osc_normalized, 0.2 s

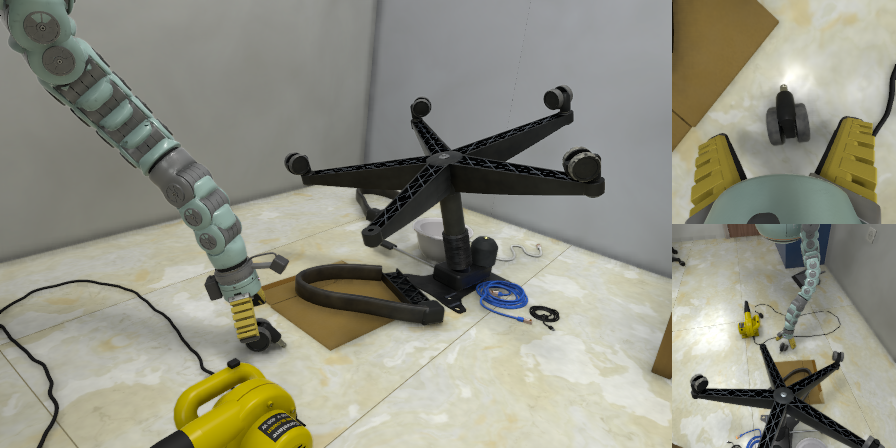R 413 -241 52, 13 -30 -94, -91 -41 0, 85. Camera -281 -641 552, 88 32 -35, 36 -93 6

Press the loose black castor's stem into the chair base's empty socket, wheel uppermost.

[0.001, -0.036, -0.096, -0.001, 0.004, -0.007, -0.63]
